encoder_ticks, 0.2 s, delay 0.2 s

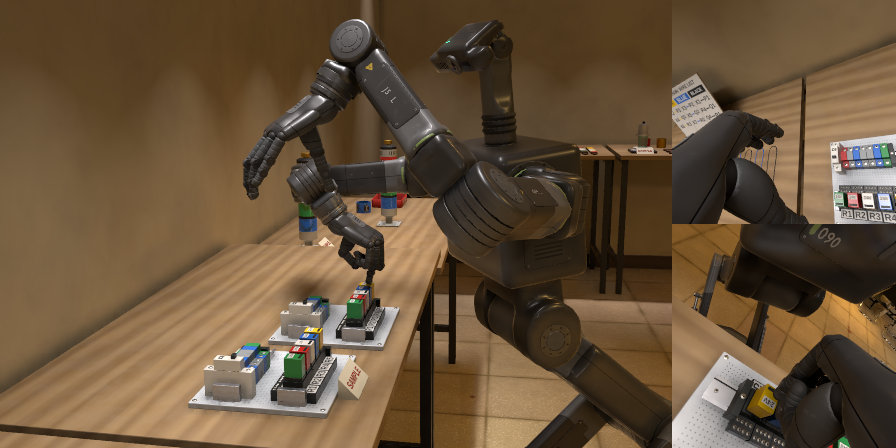R joints 89 36 -79 117 123 -87 -70, 285 -76 96, -1 -1 -100, -89 45 0, 0, tips 21 44 80, 16 54 126, 6 44 75, -10 40 66, -22 39 60. L joints 104 45 -50 103 73 -111 48, 487 233 336, 0 0 -100, -100 0 0, 96, tips 15 12 123, 21 -106 124, 4 -106 125, -13 -107 122, -28 -104 102. Torso joints 224. Base. Camera 689 1307 502, -24 -95 -20, -97 25 -3
3057,2455,1150,3380,3446,1054,1246,0,21,44,80,16,54,126,6,44,75,-10,40,66,-22,39,60,3232,2561,1476,3218,2881,783,2590,96,15,12,123,21,-106,124,4,-106,125,-13,-107,122,-28,-104,102,224,0,0,2048

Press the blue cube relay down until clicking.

3042,2404,1141,3334,3419,1061,1242,0,22,45,80,17,48,124,7,44,75,-10,40,67,-22,38,60,3232,2560,1475,3218,2881,783,2590,96,15,12,123,21,-106,124,4,-106,125,-13,-107,122,-28,-104,102,224,0,0,2048
